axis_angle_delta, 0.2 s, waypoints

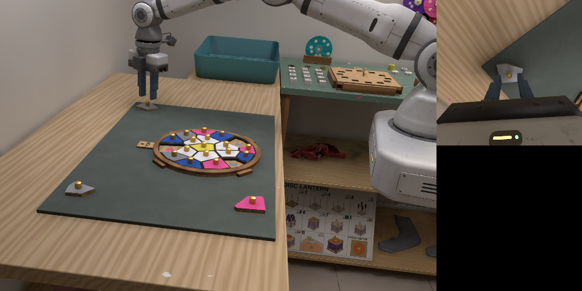R 792 -92 53, 0 0 -100, -94 34 0, 32. Camera 269 1085 447, 23 -89 -39, -96 -28 7

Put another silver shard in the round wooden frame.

position: 0.1 0.0 -0.3; rotation: -0.32 -0.95 0.02 0.3
